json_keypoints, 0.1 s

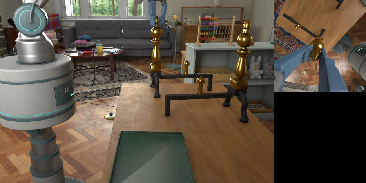R 486 296 346, 0 -1 -100, -78 -63 0, 25. Base. Camera 765 -894 439, -28 90 -34, 96 29 0
{"arm": {"points": [485.3, 296.7, 466.4, 503.0, 309.5, 346.3, 468.2, 281.6, 346.5]}, "base": [0.0, 0.0, 0.000]}

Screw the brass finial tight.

{"arm": {"points": [482.5, 302.1, 466.9, 493.1, 304.1, 346.9, 473.1, 299.7, 346.8]}}
